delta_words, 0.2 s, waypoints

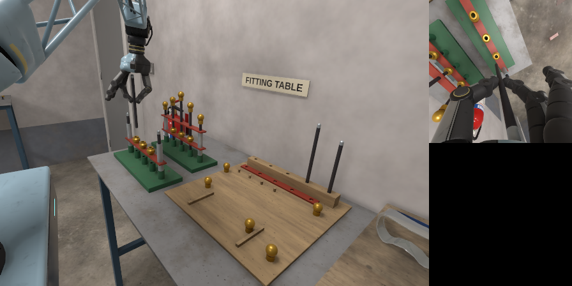R -327 184 965, -12 99 -2, -98 -13 -13, 5, tips 0 -15 175, 30 95 176, 0 13 177, -30 96 176. Camera 466, 1 36 93, 100 -4 0

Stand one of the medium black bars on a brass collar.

R left 2 down 19 away 1 tipaway 0 close 5t500525487i500500500m500461477r500500500
